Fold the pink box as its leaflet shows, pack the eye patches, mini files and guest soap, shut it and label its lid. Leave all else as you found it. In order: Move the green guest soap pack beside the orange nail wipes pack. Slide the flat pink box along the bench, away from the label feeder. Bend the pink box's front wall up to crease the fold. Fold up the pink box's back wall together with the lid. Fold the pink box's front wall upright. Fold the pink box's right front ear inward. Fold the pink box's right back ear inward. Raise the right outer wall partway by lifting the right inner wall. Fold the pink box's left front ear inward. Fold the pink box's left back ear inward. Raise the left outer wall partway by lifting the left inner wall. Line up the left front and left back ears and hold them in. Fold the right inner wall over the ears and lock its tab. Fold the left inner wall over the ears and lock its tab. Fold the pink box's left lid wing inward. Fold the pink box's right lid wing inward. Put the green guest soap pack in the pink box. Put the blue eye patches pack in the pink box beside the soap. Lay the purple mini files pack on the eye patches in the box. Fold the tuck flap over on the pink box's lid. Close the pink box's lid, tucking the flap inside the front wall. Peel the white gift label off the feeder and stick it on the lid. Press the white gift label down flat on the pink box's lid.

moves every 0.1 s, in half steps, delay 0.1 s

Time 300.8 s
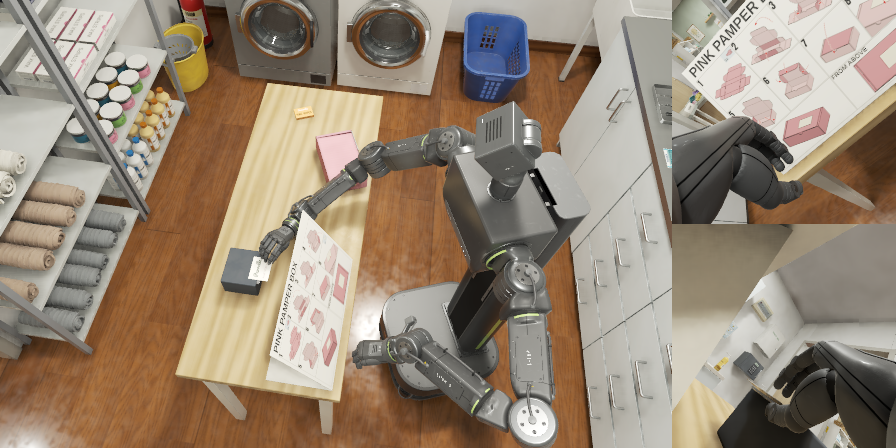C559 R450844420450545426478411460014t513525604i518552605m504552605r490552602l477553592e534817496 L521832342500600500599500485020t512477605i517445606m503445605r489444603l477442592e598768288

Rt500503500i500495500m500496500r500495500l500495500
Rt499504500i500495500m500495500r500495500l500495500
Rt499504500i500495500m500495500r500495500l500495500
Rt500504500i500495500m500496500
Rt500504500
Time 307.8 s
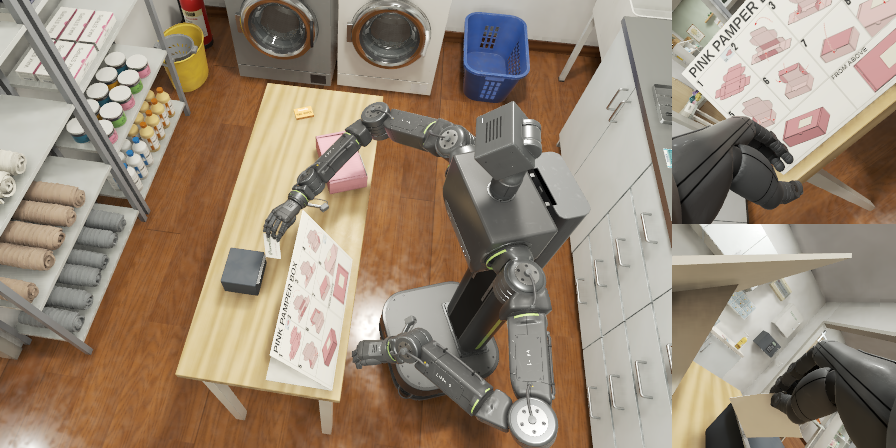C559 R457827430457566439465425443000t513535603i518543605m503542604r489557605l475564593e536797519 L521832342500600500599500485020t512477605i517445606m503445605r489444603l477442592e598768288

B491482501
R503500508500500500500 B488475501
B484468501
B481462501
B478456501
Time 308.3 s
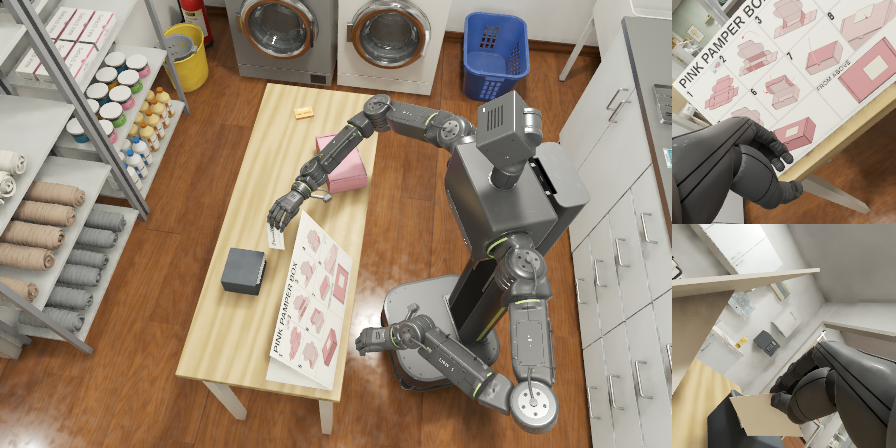C559 R459827441457567439465426443000t513535603i518543605m503542604r489557605l475564593e538797530 L524832352500600501599500485020t512477605i517445606m503445605r489444603l477442592e601768299

B475450501
B473446502
B471442502
B470439502
B469436502
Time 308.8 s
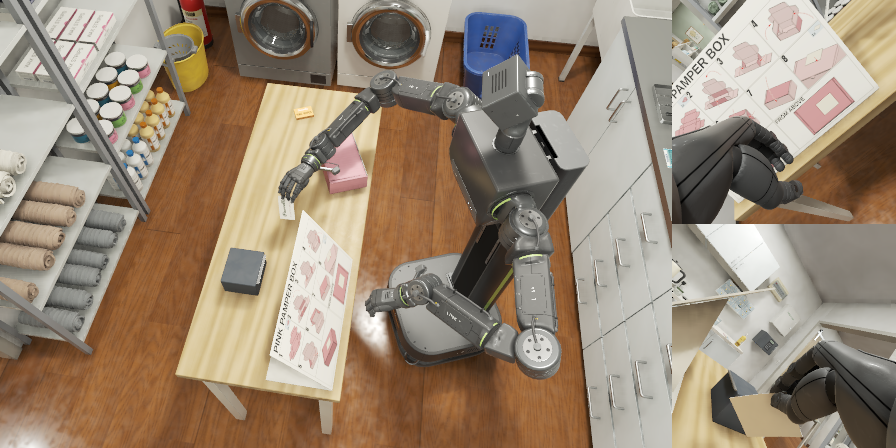C559 R467827469458567439466426443000t513535603i518543605m503542604r489557605l475564593e545797558 L532832381500600500599500486020t512477605i517445606m503445605r489444603l477442592e609768328

B468435502
R500498502 B467434502
B467434502
B468435502
B469437502
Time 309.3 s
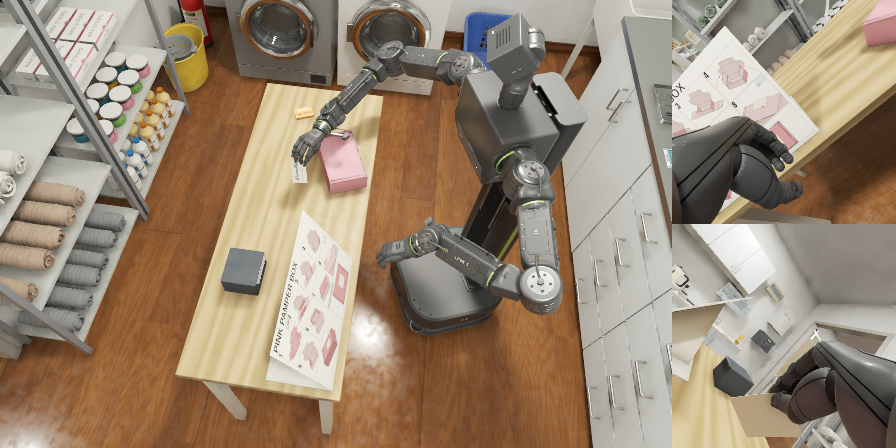C559 R476827505458567438466426442000t513535603i518543605m503542604r489557605l475564593e554797594 L542831417500600500599500487020t512477605i517445606m503445605r489444603l477442592e619768365

B470440502
B472444501
B474448501
B477453501
B479458502
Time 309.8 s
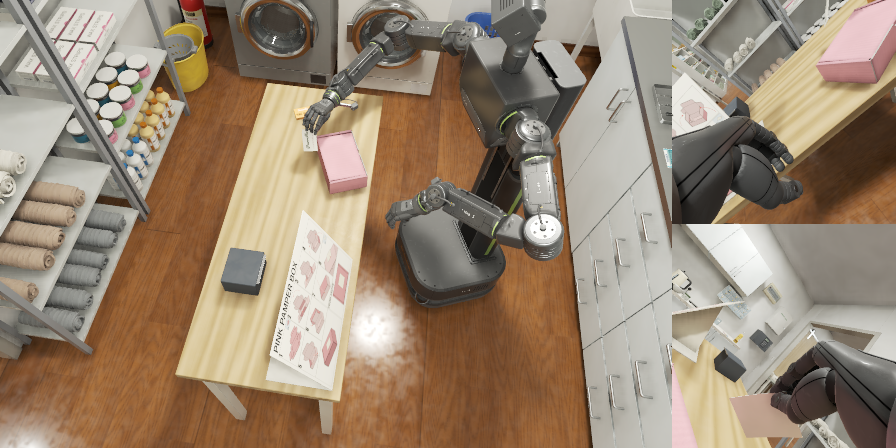C559 R484827538458567438466425442000t513535603i518543605m503542604r489557605l475564593e561797627 L550831451500600500599500487020t512477605i517445606m503445605r489444603l477442592e628768398

B482465501
B486471501
B490478501
B493485501
B496493500
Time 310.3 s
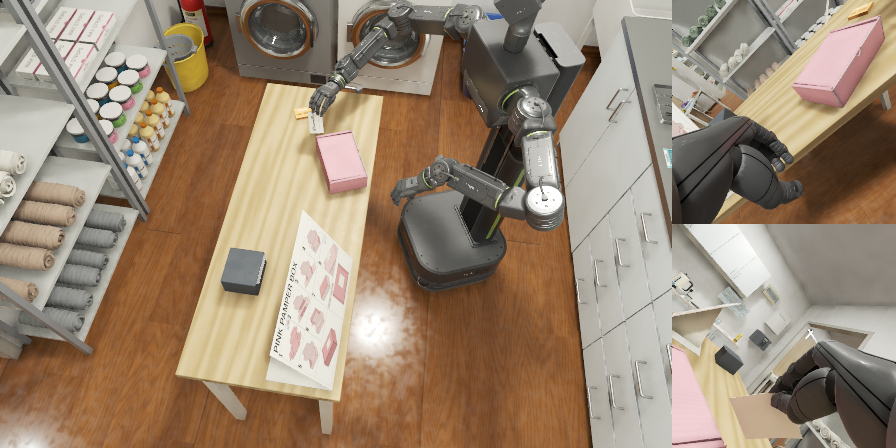C559 R489827556459567438467425442000t513535603i518543605m503542604r489557605l475564593e565797646 L555831470500600500599500488020t512477605i517445606m503445605r489444603l477442592e633768417

hold
hold
hold
hold
hold
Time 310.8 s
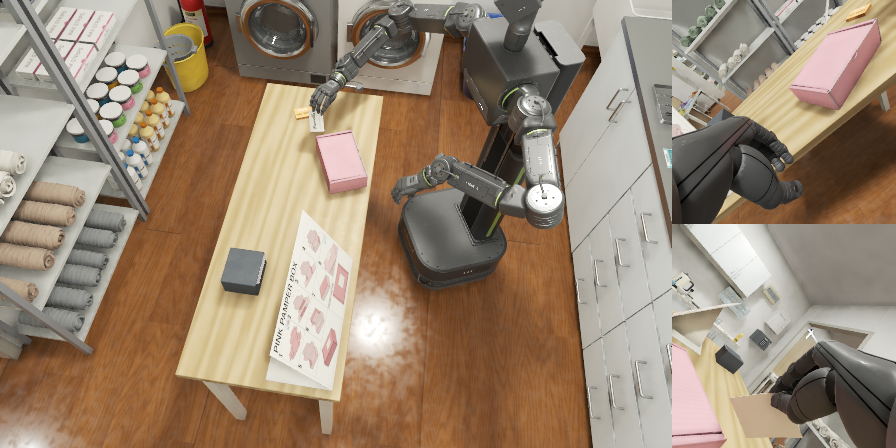C559 R489827557459567438467426442000t513535603i518543605m503542604r489557605l475564593e566797648 L556832471500600500599500488020t512477605i517445606m503445605r489444603l477442592e634768419

hold
hold
hold
R516500485499488508500 L471498521505502507500
R530500473499476518500 L441496545511504516500
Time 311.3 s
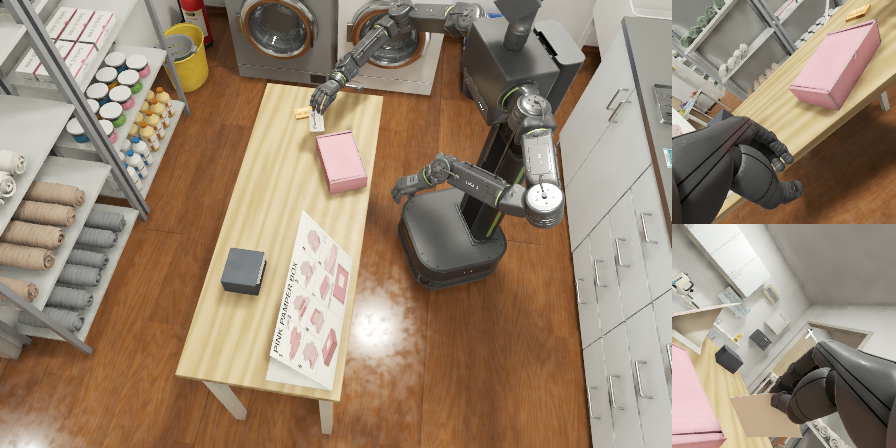C559 R489827558459567438467426442000t513535603i518543605m503542604r489557605l475564593e566797648 L556831471500600500599500488020t512477605i517445606m503445605r489444603l477442592e634768419

R542502462498466525500 L415494563516506524500
R546504458498462527500 L406494569518506525500
R547504455498460527500 L405494571519506527500
R549502455499460529500 L405494571519506527500
R549502453499460529500 L405494573519506527500
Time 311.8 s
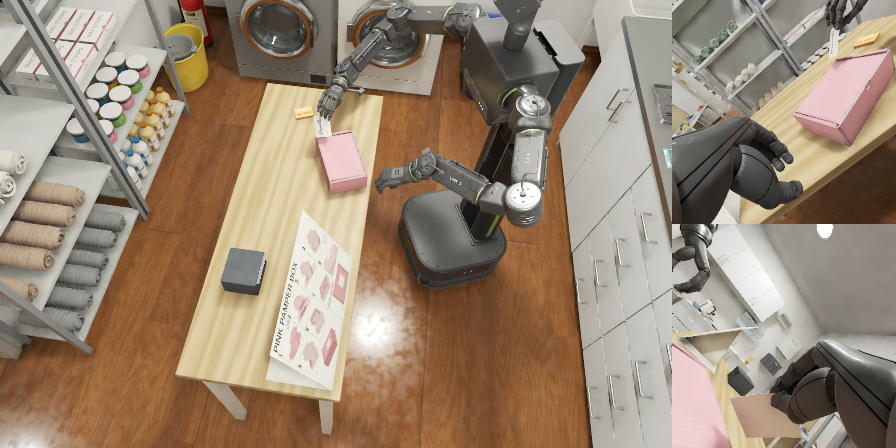C559 R496827551463560430490422438000t513535603i518543605m503542604r489557605l475564593e564798646 L540831482487599510598514485020t512477605i517444606m503445605r489444603l477442592e620770422

R547502455499460529500 L403494573519506527500e419538536
R547500454499460529500 L403494573519506527500e420540542
R547504454498462527500 L403496571519506527500e424544545
R545514442500468522500 L403496571519506527500
R538526437499476516500 L408496568517506528500
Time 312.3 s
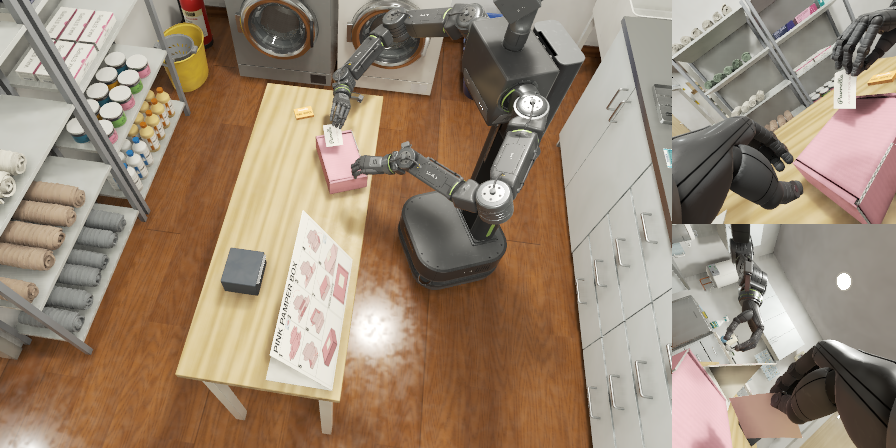C559 R505827541472553420522423441000t513535603i518543605m503542604r489557605l475564593e560800640 L520830496471593522593533484020t512477605i517444606m503445605r489444603l477442592e604777429

R528538449502484510500 L433496550514504520500
R515544471503492506500 L462498529
R507542495507496505500
R503536508509500505500 L499498504501500504500
R500532514513500504500
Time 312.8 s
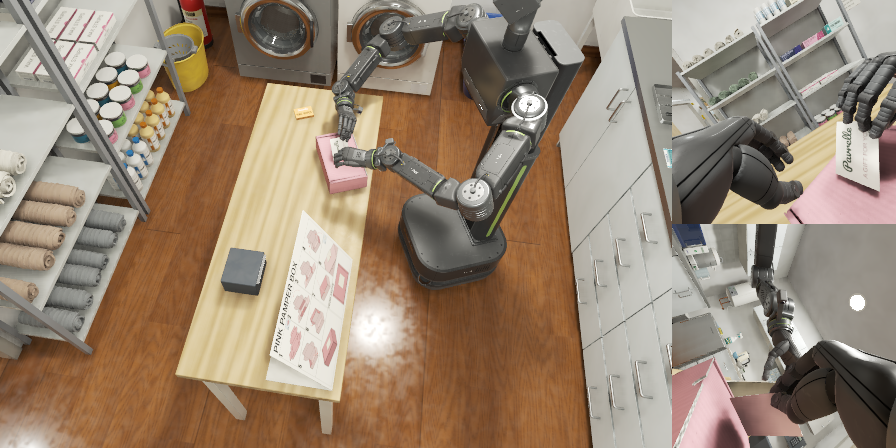C559 R510834533477552418535425443000t513535603i518543605m503542604r489557605l475564593e558804632 L507829505461587531588545485020t512477605i517444606m503445605r489444603l477442592e596785435

R498530514513500504500
R498528512515500504500
R498526511515500504500
R500524510515500504500
R501520508515500504500
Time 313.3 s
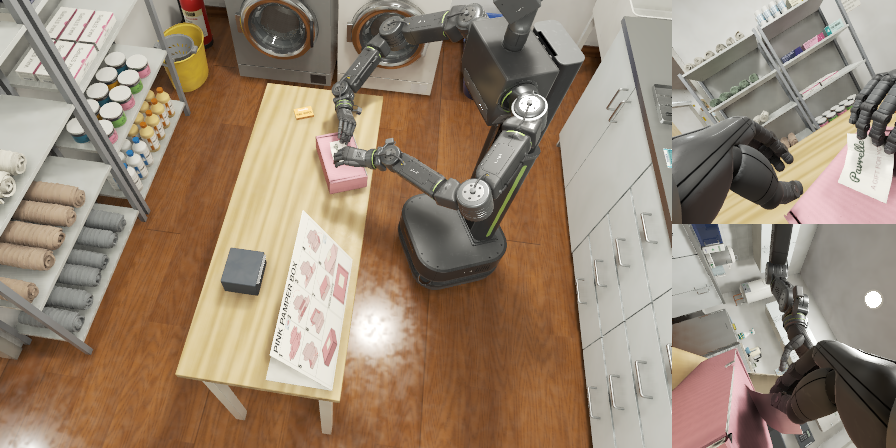C559 R509841535476559423537432437000t513535603i518543605m503542604r489557605l475564593e557803633 L507829506460586531588546485020t512477605i517444606m503445605r489444603l477442592e596785435

R501514506
hold
hold
hold
hold
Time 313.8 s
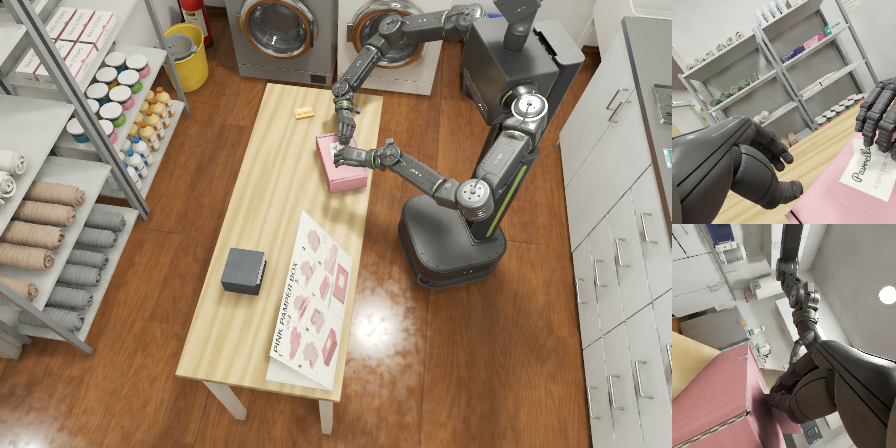C559 R509844537475563426538436433000t513535603i518543605m503542604r489557605l475564593e557802633 L507829506460586531588546485020t512477605i517444606m503445605r489444603l477442592e596785435

R502500502500504500500 L493518540
R505500503500506500500 L483536578
R503502504500508500500 L474554610e436558580
R503500506500506500500 L473556618e438558588
L481548590
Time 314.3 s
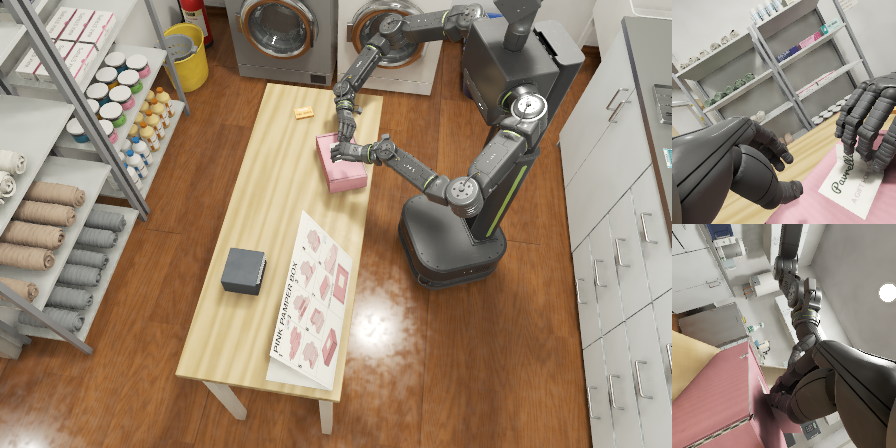C559 R509844537473563427536437431000t513535603i518543605m503542604r489557605l475564593e558802634 L504835517460587531588546485020t512477605i517444606m503445605r489444603l477442592e591790441

L491538556
L498530525
L500526512
L501524506
L501522506
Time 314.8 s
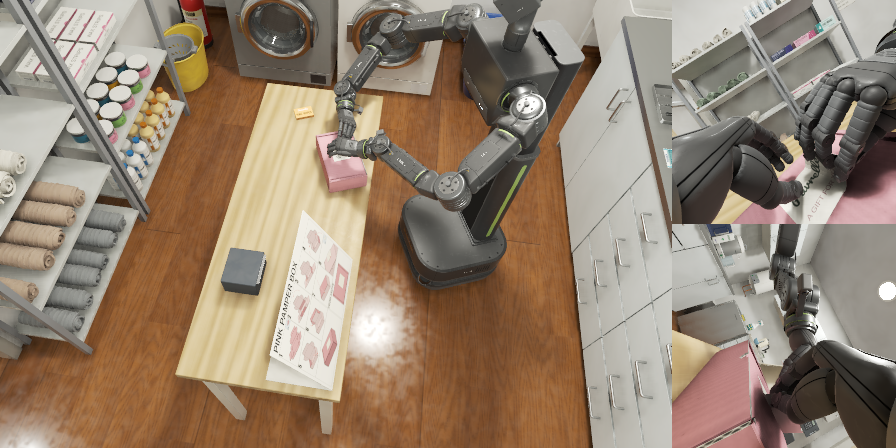C559 R509844537472563428535437431000t513535603i518542605m503542604r489557605l475564593e558802634 L502842526460586531588546485020t512477605i517444606m503445605r489444603l477442592e586798451

L501516506
hold
R502500500
L500504500t500504501
hold
